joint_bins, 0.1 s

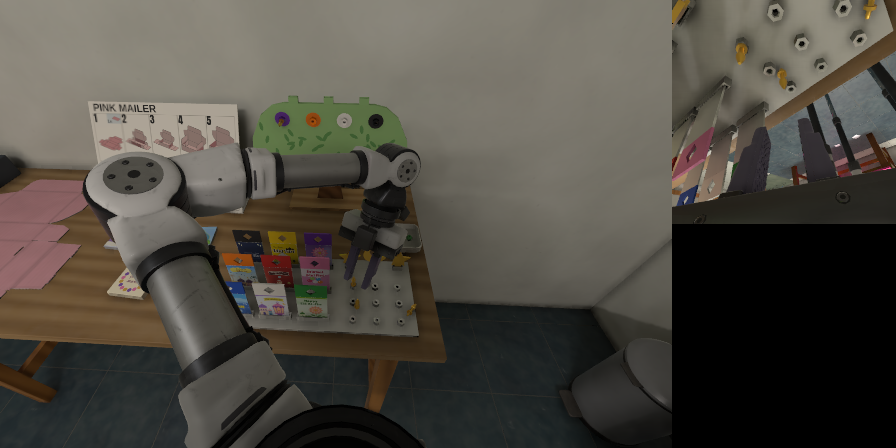R joints -47 107 94 115 61 102 144, 589 -30 874, -39 25 -89, -52 -86 -1, 28. Torso joints 546. Base. Camera 252 2 1342, 72 2 -69, 3 -100 0

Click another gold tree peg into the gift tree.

129 125 132 128 130 126 127 65 128 128 128 128
